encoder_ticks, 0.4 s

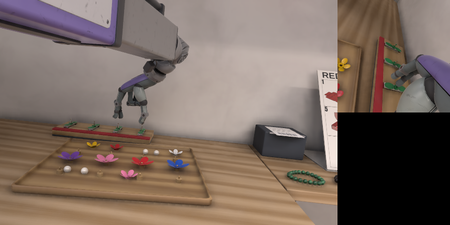R joints 6 88 252 38 -82 -83, 796 36 81, 0 1 -100, 28 96 1, 68, tips 15 5 122, 23 91 122, 7 85 123, -8 31 78, -18 32 71. Torso joints 627. Base. Camera 77 -215 225, 97 18 -16, 20 -98 9
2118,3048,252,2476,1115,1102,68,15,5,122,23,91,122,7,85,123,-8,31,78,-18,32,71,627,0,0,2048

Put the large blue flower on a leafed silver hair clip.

2198,3043,192,2491,1090,1060,49,15,17,122,23,82,123,7,79,123,-8,31,78,-18,32,71,627,0,0,2048
